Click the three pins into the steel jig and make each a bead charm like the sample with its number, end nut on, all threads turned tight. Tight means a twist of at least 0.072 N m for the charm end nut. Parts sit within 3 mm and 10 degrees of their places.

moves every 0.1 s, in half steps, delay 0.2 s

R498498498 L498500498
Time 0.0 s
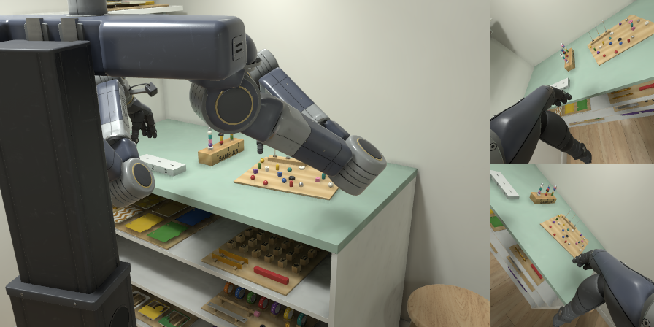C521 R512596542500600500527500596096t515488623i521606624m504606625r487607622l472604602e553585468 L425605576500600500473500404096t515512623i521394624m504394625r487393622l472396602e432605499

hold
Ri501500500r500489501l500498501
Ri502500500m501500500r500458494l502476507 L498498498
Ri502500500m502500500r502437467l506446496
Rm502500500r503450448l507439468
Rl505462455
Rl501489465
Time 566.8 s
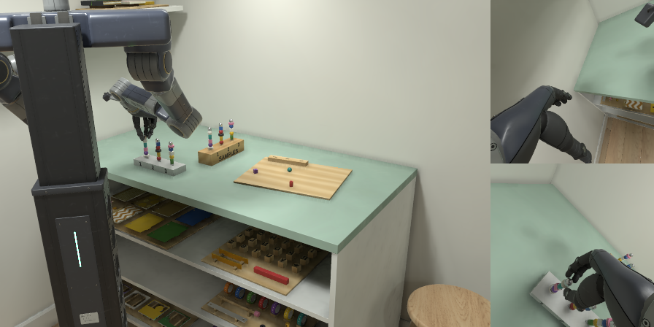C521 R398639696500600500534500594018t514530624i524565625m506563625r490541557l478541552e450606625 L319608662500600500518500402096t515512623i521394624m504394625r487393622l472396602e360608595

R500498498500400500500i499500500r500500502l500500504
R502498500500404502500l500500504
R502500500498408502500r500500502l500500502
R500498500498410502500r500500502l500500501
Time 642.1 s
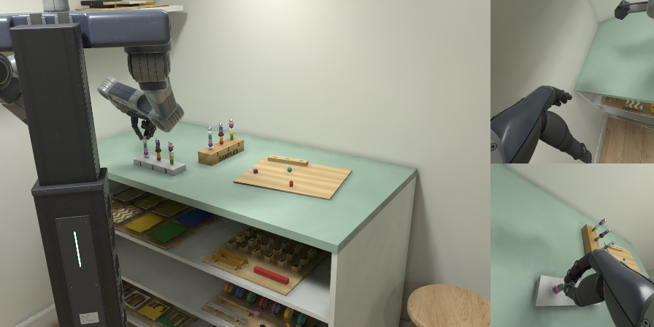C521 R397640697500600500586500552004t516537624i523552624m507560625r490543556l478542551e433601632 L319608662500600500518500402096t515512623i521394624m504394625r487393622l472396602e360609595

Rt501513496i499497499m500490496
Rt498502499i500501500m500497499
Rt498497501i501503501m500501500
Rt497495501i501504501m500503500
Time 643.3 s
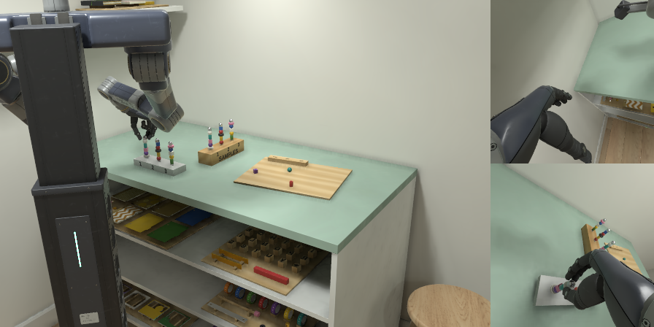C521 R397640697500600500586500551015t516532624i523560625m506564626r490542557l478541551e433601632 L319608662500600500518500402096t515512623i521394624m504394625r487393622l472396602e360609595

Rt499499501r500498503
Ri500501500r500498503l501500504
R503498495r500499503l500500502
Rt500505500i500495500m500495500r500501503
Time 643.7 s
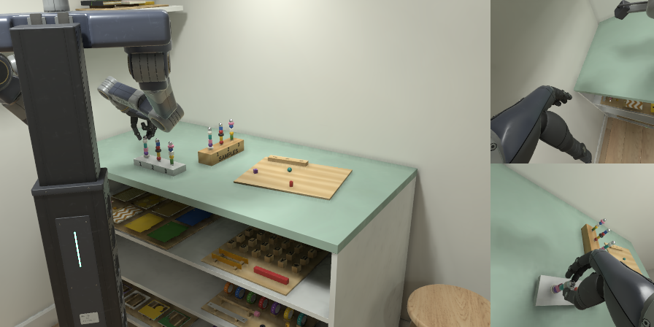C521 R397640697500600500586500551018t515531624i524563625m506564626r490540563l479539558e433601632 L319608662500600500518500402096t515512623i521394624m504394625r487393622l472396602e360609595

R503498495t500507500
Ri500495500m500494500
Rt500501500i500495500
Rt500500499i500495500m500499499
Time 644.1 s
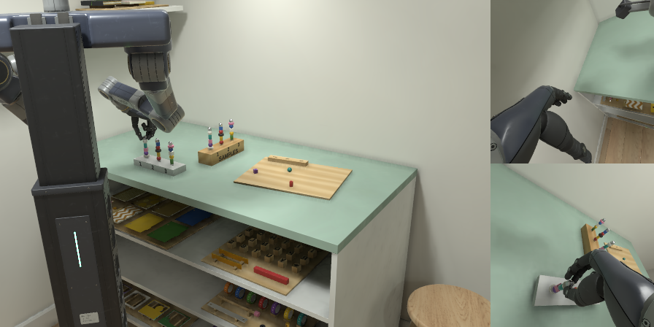C521 R397640697500600500586500551010t515535625i524559625m506560626r490540566l479539559e433602632 L319608662500600500518500402096t515512623i521394624m504394625r487393622l472396602e360609595

Ri500494500
Rt500508498i499499499m500497498
Rt501513497i499498498m500494498r500500497l500501498
Rl501500497
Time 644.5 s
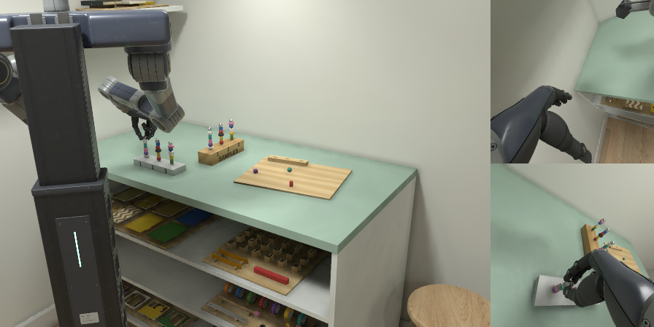C521 R397640697500600500586500551008t515534625i525555626m506559625r490540566l479539559e433602632 L319608662500600500518500402096t515512623i521394624m504394625r487393622l472396602e360609595

Rt500510497r500500497l501501497
Ri499496499r500500497l501501498
Rr500500497l500500498
Rr500500497l500500498
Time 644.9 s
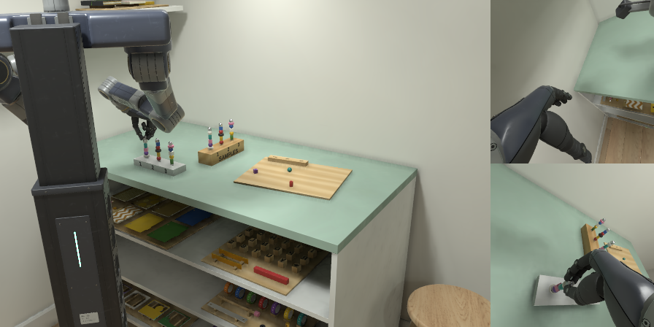C521 R397640697500600500586500551006t516537625i524556625m506559626r490540563l479540556e433602632 L319608662500600500518500402096t515512623i521394624m504394625r487393622l472396602e360609595

hold
Rm500493497r500501497l500501498
R500498498
R498498500
R496500503t500510497r499501498l500501498
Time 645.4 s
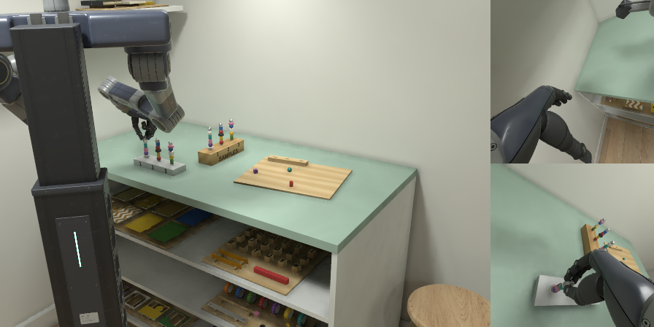C521 R397640697500600500586500551006t516536625i524556626m506559626r490540559l479540554e433602632 L319608662500600500518500402096t515512623i521394624m504394625r487393622l472396602e360609595

R496500503
Rt500507498i499497499m500495499r500501499l500500499
Rt500502500i500499500m500499500r501500501l500499501
Rt500499500i500501500m500501500
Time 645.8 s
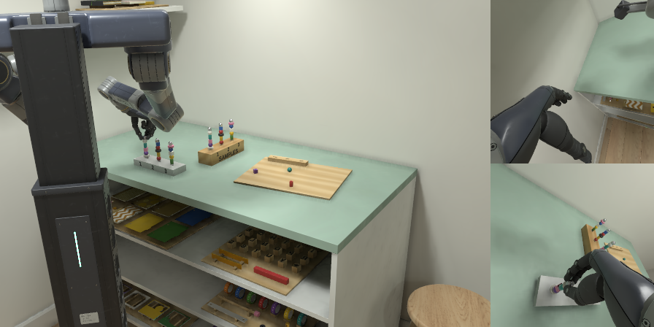C521 R397640697500600500586500551006t516536625i524556625m506559626r490542556l478542551e432601633 L319608662500600500518500402096t515512623i521394624m504394625r487393622l472396602e360609595

Rt500498500i500502500m500502500r500499501
Rt500497500i500504500m500504500
Rt500496500i500506500m500504500
Rt500495500i500507500m500505500r500499503l500500503
Rm500502499r500499506
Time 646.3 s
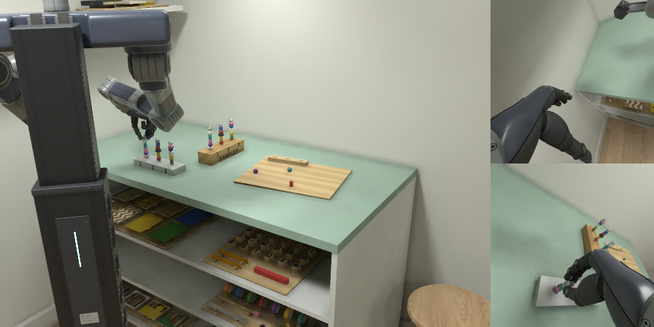C521 R397640697500600500586500551011t516534625i524558626m506562626r490541558l478541552e432601633 L319608662500600500518500402096t515512623i521394624m504394625r487393622l472396602e360609595

Rl501499502
Rr500500504l500500502
Ri499500500l500500502
Rr500500502l500500503
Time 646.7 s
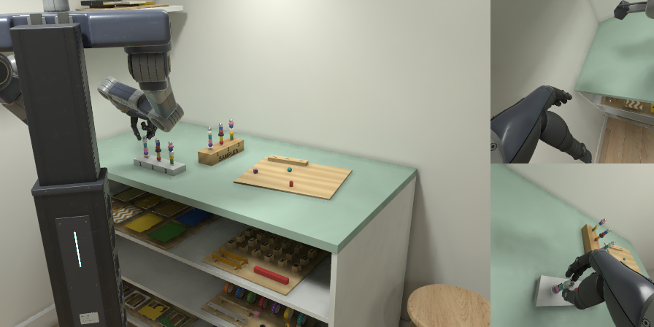C521 R397640697500600500586500551021t515529625i524565626m506565625r491540563l478540555e432601633 L319608662500600500518500402096t515512623i521394624m504394625r487393622l472396602e360609595

Rl501499503
hold
hold
R500480498t500497499i500503499m500503500
R502464498500496500500i500503499
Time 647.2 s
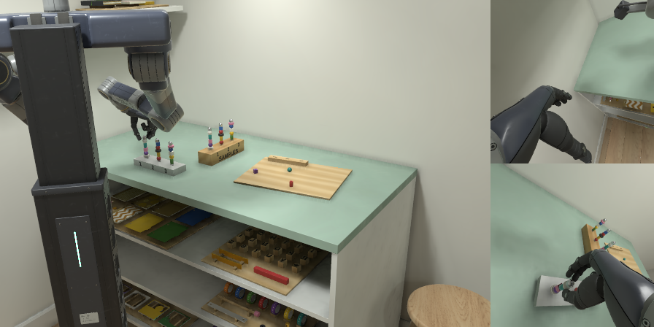C521 R397640697500600500586500551021t515529625i523565626m506565625r491540566l479539559e432601633 L319608662500600500518500402096t515512623i521394624m504394625r487393622l472396602e360609595

R503466495500484498500i500502500
R507476491500472498500
R512484488500468500500e541508490
R518490485500468502500
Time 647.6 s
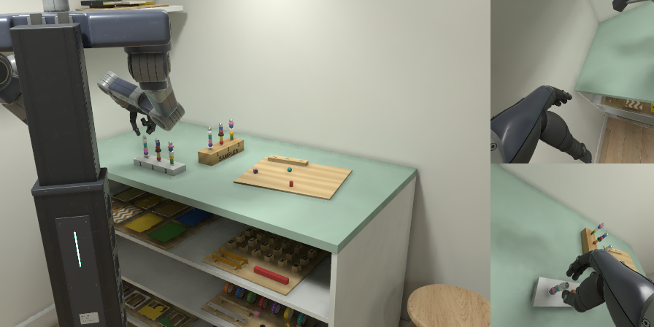C521 R397634697500600500583500556026t515526624i523568625m506568625r491540566l479539559e434600633 L319608662500600500518500402096t515512623i521394624m504394625r487393622l472396602e360609595

R518498483500466500500
R518500483500466500500
R518500483500466500500
R517498481500466500500
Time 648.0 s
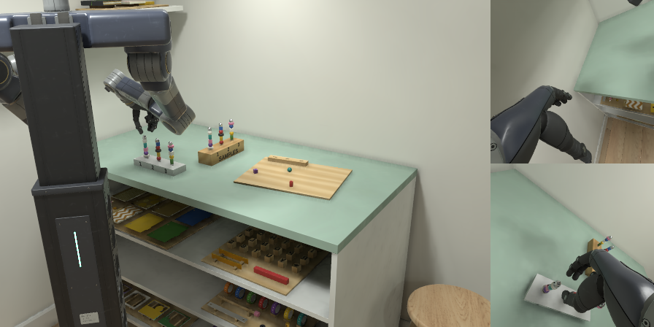C521 R400632695500600500566500575027t515526624i523567625m506568625r491540566l479539559e443604629 L319608662500600500518500402096t515512623i521394624m504394625r487393622l472396602e360609595

R517498481500468500500
R518500483500468500500
R518500483500466500500e536508470
R516498484500466500500
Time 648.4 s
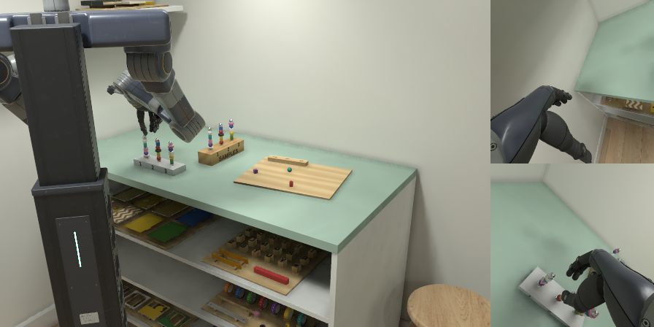C521 R404632691500600500544500590027t515526624i523567625m506568625r491540566l479539559e452608622 L319608662500600500518500402096t515512623i521394624m504394625r487393622l472396602e360609595

R516498484500468500500
R516498485500472500500
R509498491500482500500
hold
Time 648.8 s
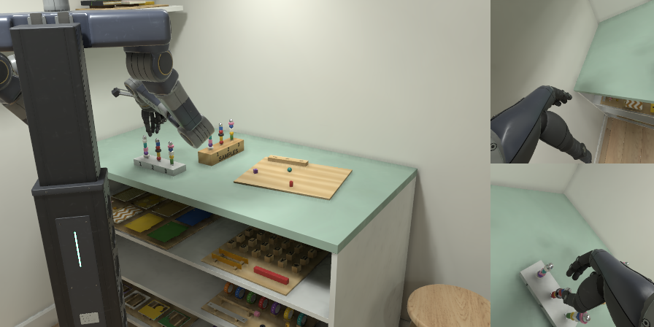C521 R408632688500600500520500598027t515526624i523567625m506568625r491540566l479539559e459610614 L319608662500600500518500402096t515512623i521394624m504394625r487393622l472396602e360608595

hold
hold
hold
R508514497
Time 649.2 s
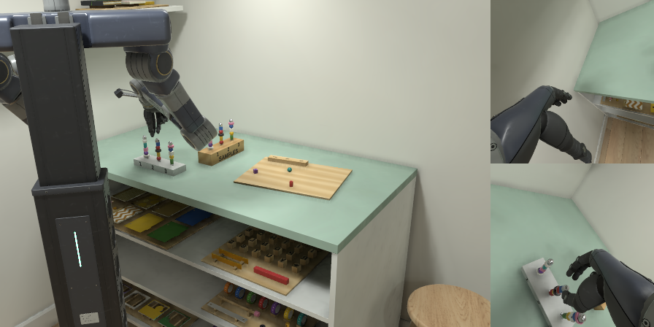C521 R409632687500600500512500599027t515526624i523567625m506568625r491540566l479539559e461611612 L319608662500600500518500402096t515512623i521394624m504394625r487393622l472396602e360608595

R516528496t500505499i500498499m500498499
R512532496t500500501i501500500m499500500
R504526497t500503500i500498500m500498500
R500516498t500507498i500497499m500497499r500501498l500500498
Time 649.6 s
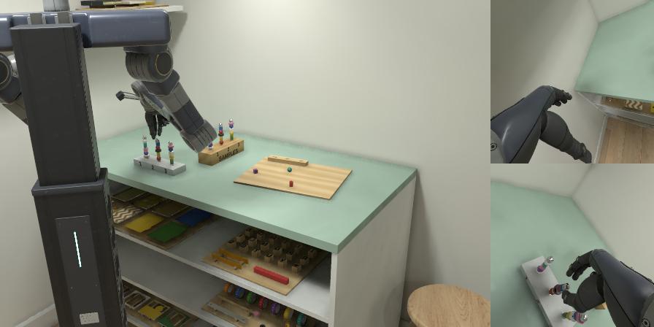C521 R411636687500600500512500599026t515527624i523567625m506568625r491540566l479539559e461612609 L319608662500600500518500402096t515512623i521394624m504394625r487393622l472396602e360609595

Rt500499500i500500501m500499500r500500501l500500501
Ri500502501m500501501l500500501
Rt500499501i500498500m500498501
Rt500503501i500494500m500496501
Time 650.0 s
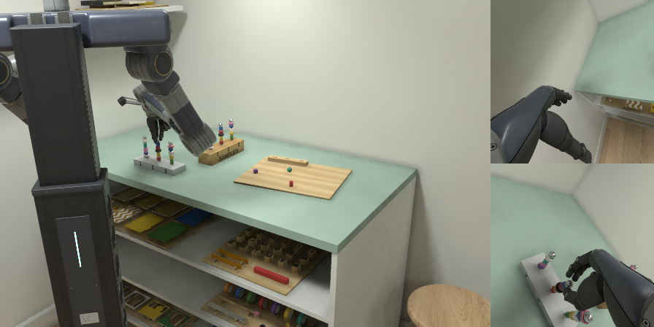C521 R412639687500600500512500599018t515532623i524565625m506565624r491540565l479539558e461614607 L319608662500600500518500402096t515512623i521394624m504394625r487393622l472396602e360608595

Rt500504500m500495500
Rt500504500i500495500m500495500
Rt500505500i500494500m500494500
Ri500494500m500494500
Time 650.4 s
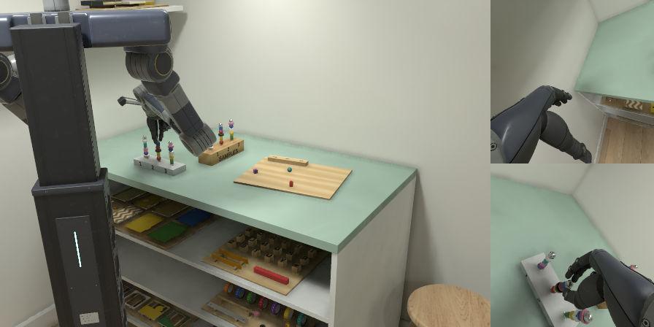C521 R412639687500600500512500599016t515531624i524561626m506562626r491540567l479539560e461614607 L319608662500600500518500402096t515512623i521394624m504394625r487393622l472396602e360608595

Rt500499500i500494500m500499500
Rt500502499i500498499m500497498
Rt500509497i499497498m500495497r499501498l500500499
Rt501515496i499496498m500493497r500500497l500500497
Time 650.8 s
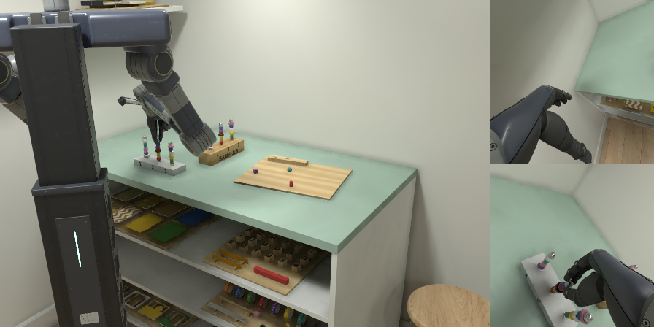C521 R412639687500600500512500599010t515533625i524556626m506559627r491540567l479539560e461614607 L319608662500600500518500402096t515512623i521394624m504394625r487393622l472396602e360608595

Rt501512497m500494498r500500497l501500497
Rm499493497r500500497
Rt501511497r500500497l501501498
Rm499492496r500500497l501500498
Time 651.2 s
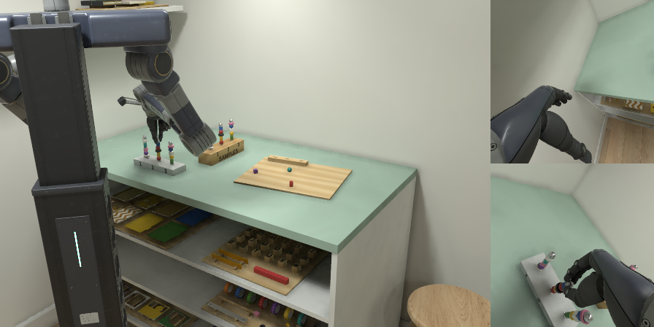C521 R412639687500600500512500599007t515535624i524555625m507559626r490540564l479539557e461614607 L319608662500600500518500402096t515512623i521394624m504394625r487393622l472396602e360609595

Rr500500497l500500498
Rt501512496r500500497l500500498
Rl500500498
Rm500491496r500501498l500501498
Rl500501498
R500498498500498500500t501509497m500493497
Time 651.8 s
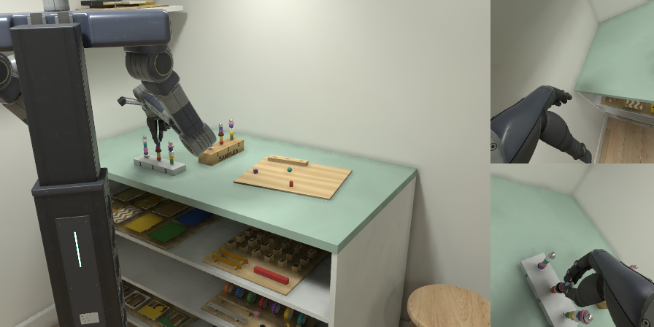C521 R411639687500600500512500599006t515535624i524554625m506559626r491540559l479540553e461614607 L319608662500600500518500402096t515512623i521394624m504394625r487393622l472396602e360609595

R501498496500488500500t500503499i500499500m500498499r500499500l500499500
R503496495500478500500t500499500i500501500m500501500r500499501l500499501e519494493
R504496497500474502500t500498500i500502500m499503500
R502498498500476502500t500497500i500503500m499504500
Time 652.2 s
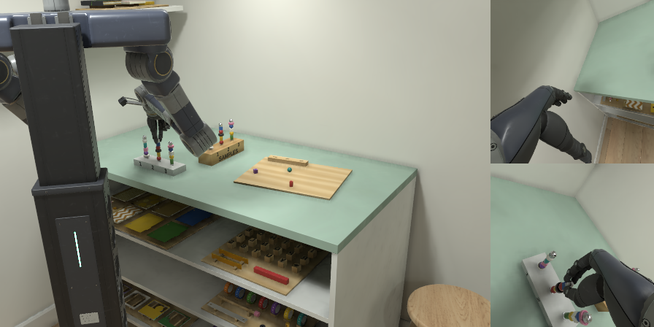C521 R412639686500600500506500600008t515534624i524555626m506559626r491540558l479540552e461614606 L319608662500600500518500402096t515512623i521394624m504394625r487393622l472396602e360609595

R502498498500484500500t500496500i500504500m500505500
Rt500496500i500509500r500500502l501499502
Ri499507500r500499503l501498503
Rt500506500i499495500m500494499r499501507l500500506
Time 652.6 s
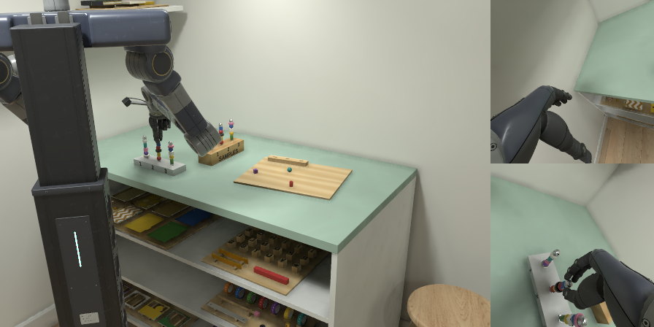C521 R412639686500600500491500600016t515530624i524559626m506564626r491540559l478540553e465613604 L319608662500600500518500402096t515512623i521394624m504394625r487393622l472396602e360608595

Rt500506500i499494500
Rt500506500i500494500m500494500
Rt500501500i500494500m500495500
Ri500498500m500495500
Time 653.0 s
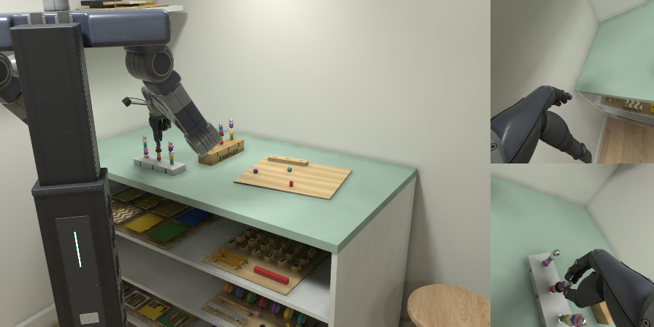C521 R412639686500600500491500600011t515533625i524559626m506559625r490540565l478539559e465613604 L319608662500600500518500402096t515512623i521394624m504394625r487393622l472396602e360608595

Rt500503499i499497499m500498499
Rt501511497i499497498m500498498r500500499l501500499
Rt501516495i499494497m500496497r500500497l501500497
Rt501516495i499493497m500494497
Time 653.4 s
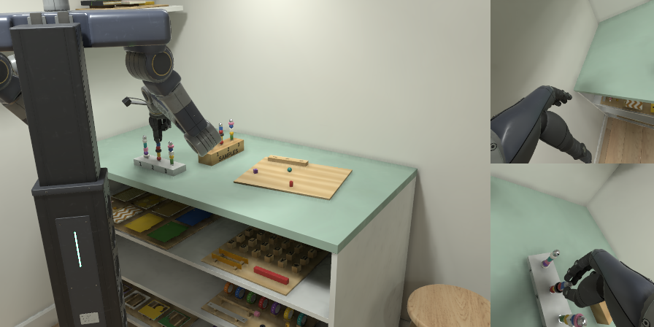C521 R412639687500600500491500600009t515533625i524557626m506557626r490541566l478539559e465613604 L319608662500600500518500402096t515512623i521394624m504394625r487393622l472396602e360608595

Ri498492497m500493497r500500497
Rr500500497l501500498
Rl501501498
Rr500500497l500500498
Rl500500498
Rr500501497l500500498
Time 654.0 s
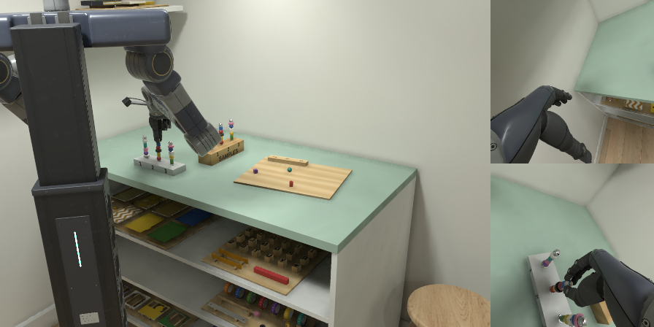C521 R412639686500600500491500600006t515535624i524557625m507557625r490540561l479540555e465613604 L319608662500600500518500402096t515512623i521394624m504394625r487393622l472396602e360608595

R498498498500504500500t501517494i498491497m499492497l500501498
R498498498500522500500t502522491i498489496m499490495r500501498
R498498498500540500500r500501498l500501499
R496498499500548500500t503522491i498489496l500501499
R496498499500550500500m499489495r500501499
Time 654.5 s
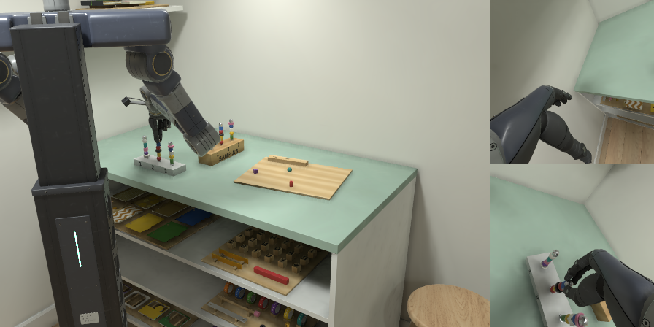C521 R412639687500600500499500600006t515536624i524556625m506557625r490541558l478541552e463613605 L319608662500600500518500402096t515512623i521394624m504394625r487393622l472396602e360608595

R498498498500550498500r500501499e475492536
R500498498500550498500
R500498498500550500500
R500498498500546500500
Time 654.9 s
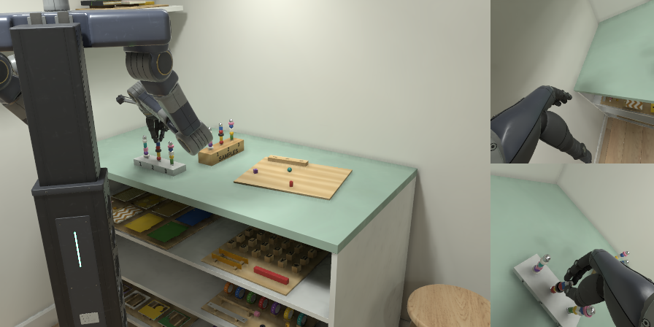C521 R412639687500600500536500593005t515537624i524556626m506557625r490542556l478542551e457613610 L319608662500600500518500402096t515512623i521394624m504394625r487393622l472396602e360608595

R500498498500528500500
Rt503514495i498491497m500493497
hold
hold
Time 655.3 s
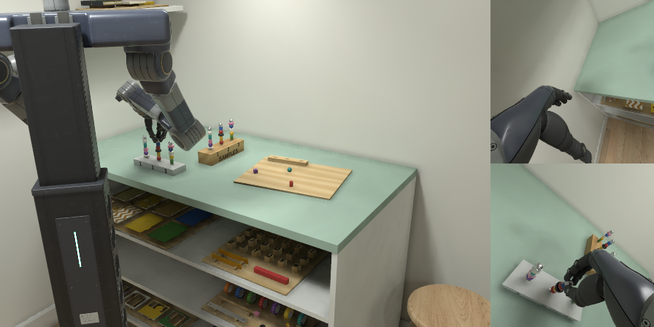C521 R412639687500600500563500578005t515537624i524556626m505556625r490543556l478542551e451612616 L319608662500600500518500402096t515512623i521394624m504394625r487393622l472396602e360608595

Rt501507498i498495498m500496498
Rt499500500i499500500m499500500
Rt500499500i500502500m500502500
Rt500498500i500503500m500503500
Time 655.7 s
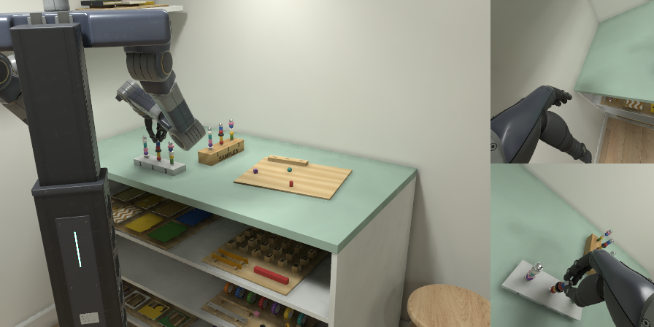C521 R412639687500600500563500578005t515536624i525556626m506556625r490543556l478542551e451612616 L319608662500600500518500402096t515512623i521394624m504394625r487393622l472396602e360608595

Rt500497500i500504500m500504500
Rt500496500i500506500m500505500r500499502l500499501
Ri500504500m501503500r500497503l500499504
Rt501499500m501502500r500498506l500499503
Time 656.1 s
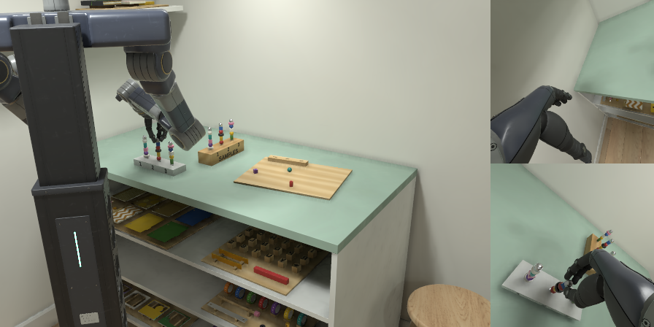C521 R412639687500600500563500578012t514533624i524560626m505560625r490543556l478542551e451612616 L319608662500600500518500402096t515512623i521394624m504394625r487393622l472396602e360608595

Ri499500500r500499504l501499505
Rr500500503l500500503
Rr500500502l500500503
Rr500500502l500500502
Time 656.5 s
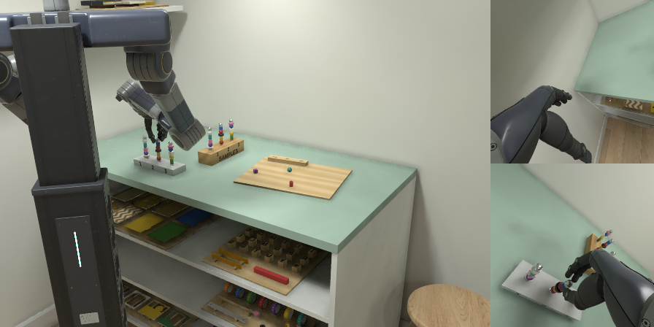C521 R412639687500600500563500578018t515530624i524564626m506563625r490540561l478540555e451612616 L319608662500600500518500402096t515512623i521394624m504394625r487393622l472396602e360608595

Rr500500502
Rr500500502
Rr500500502l501500501
R500500498500486500500t500498500i500501499m500502500
R500498498500460500500l501499501e527504480
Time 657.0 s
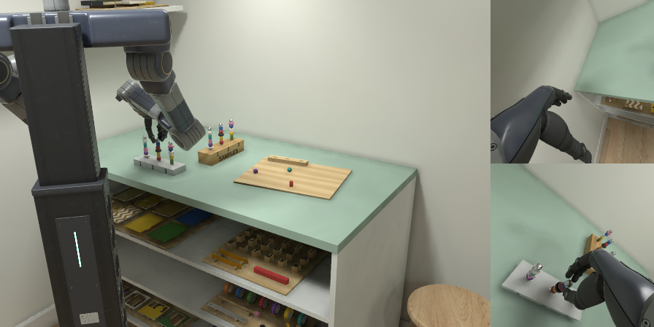C521 R412639687500600500563500578018t515531624i524563626m506563625r490540565l478540559e451612616 L319608662500600500518500402096t515512623i521394624m504394625r487393622l472396602e360608595

R499498496500436500500i500501500m500501500
R501498496500416500500e550506454
R502498498500414500500
R502498498502426502500
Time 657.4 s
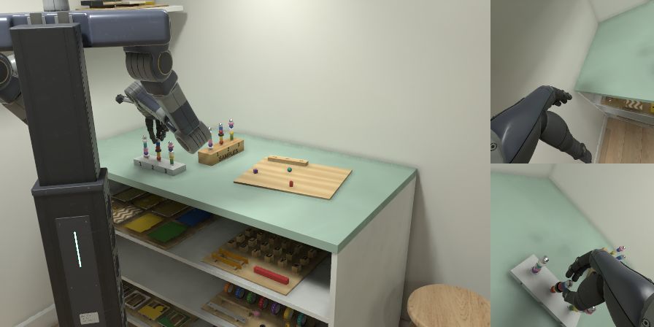C521 R412639687500600499531501595021t515529624i524564625m506565625r490540566l479539560e456613611 L319608662500600500518500402096t515512623i521394624m504394625r487393622l472396602e360608595

R500498498502448502500
hold
R498498498500496500500
hold
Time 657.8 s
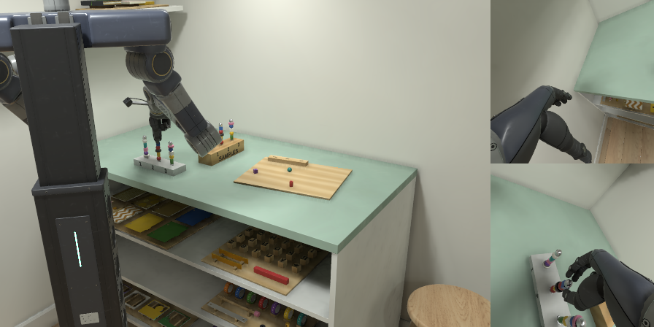C521 R412639687500600500483500599021t515529624i524564626m506565625r490540566l479539560e465613604 L319608662500600500518500402096t515512623i521394624m504394625r487393622l472396602e360608595

Rt500505500i500494500m500495500
R502500498500500500500
Rt500505500i500494500m500495500
Rt500504500i500494500m500495500
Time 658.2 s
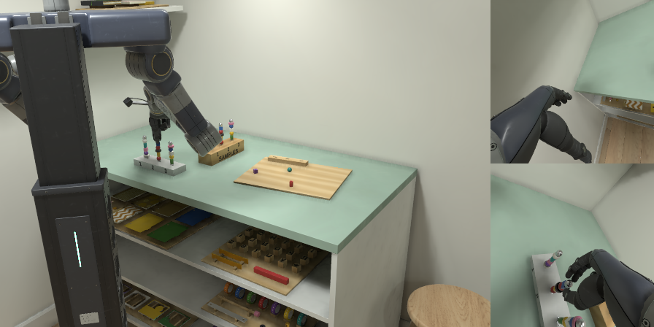C521 R412639687500600500483500599016t515531624i524562626m506562625r490540566l479539560e465613604 L319608662500600500518500402096t515512623i521394624m504394625r487393622l472396602e360608595

Rt500504500i500499500m500495500
Rt500499500m500495500
Rt500504499i499495499m500499499
Rt501510497i499492498m500497498r500500499l500500498
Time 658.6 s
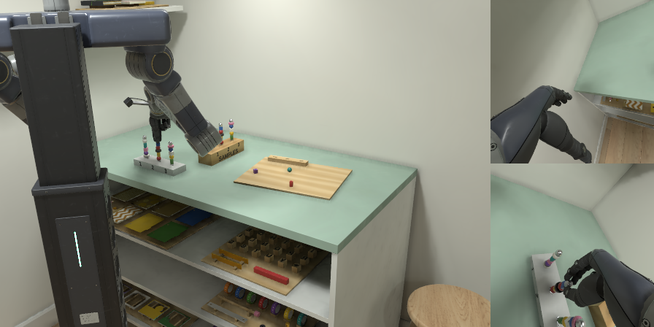C521 R412639687500600500483500599009t515534625i524558626m506557626r490540566l479539560e465613604 L319608662500600500518500402096t515512623i521394624m504394625r487393622l472396602e360608595

Rt501513496m500496497r500500497l500500497
hold
Ri498493498m500495498r500500497l501500497
Rr500500497
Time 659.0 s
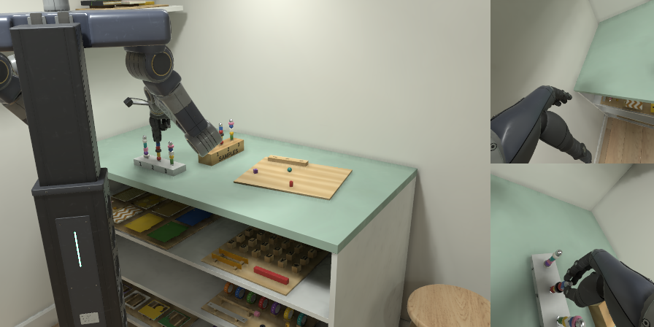C521 R412639687500600500483500599007t515534624i524556626m506557625r490540564l479539557e465613604 L319608662500600500518500402096t515512623i521394624m504394625r487393622l472396602e360608595

Rt502512497l501501498
Rt502512496r500500497l500500498
Rt502513496i498492497l500500498
Rm499494498r500501497l500500498
Rl500501498
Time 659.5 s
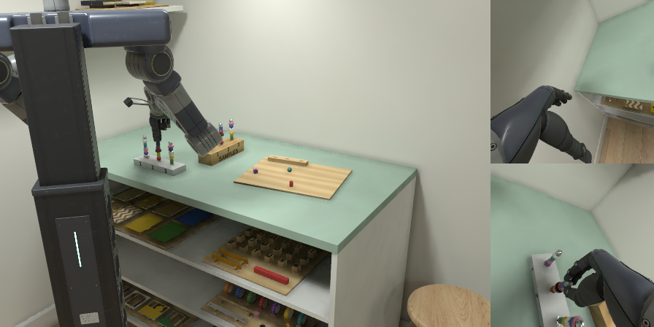C521 R412639687500600500483500599007t515535624i524556626m507557625r491540560l479539554e465613604 L319608662500600500518500402096t515512623i521394624m504394625r487393622l472396602e360608595

R498498498500514500500t503518494i498490496m499492496e497498509
R498500498500538500500t503520493i498489496m499491496r499501499l500501499
R498500498500556500500l500501499
R499500496500562500500t504521492i497489496m500491496r499501499
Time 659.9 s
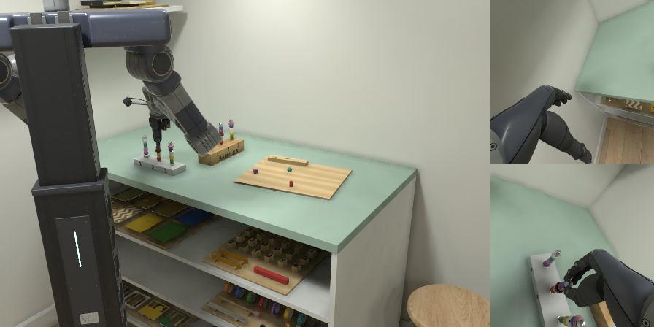C521 R412639687500600500491500600006t514535624i524555626m506556625r491541557l479540552e465613604 L319608662500600500518500402096t515512623i521394624m504394625r487393622l472396602e360608595

R499500496500562498500t505521492i497488495r500501499l500501499e469496537
R498500498500560498500r500502499
R500500498500560500500
R500500498500562500500m499491495
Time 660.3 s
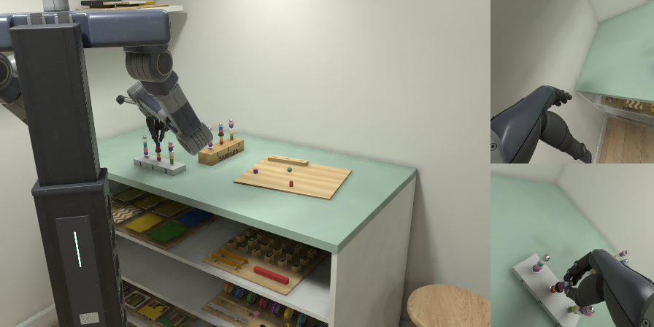C521 R412639687500600500537500593004t513536624i525555626m506556625r490542556l478542551e458614609 L319608662500600500518500402096t515512623i521394624m504394625r487393622l472396602e360609595

R500500498500548500500t507521491
R498500498500522500500
Rt507515495i497492497m500494497
hold
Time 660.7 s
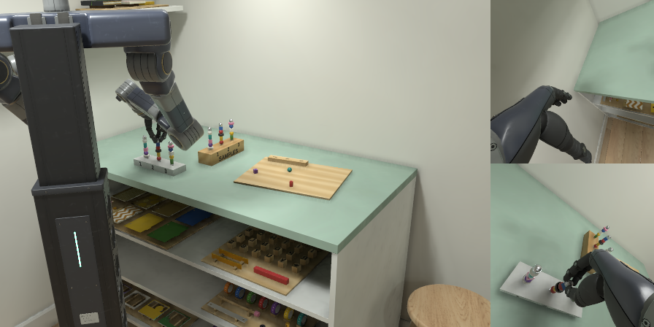C521 R412639687500600500569500572004t513536624i525554626m505556625r490543556l478542551e450612617 L319608662500600500518500402096t515512623i521394624m504394625r487393622l472396602e360609595

hold
Rt502508498i498495498m500497499
Rt499500500i500499500m499500500
Rt499499500i500501500m500502500
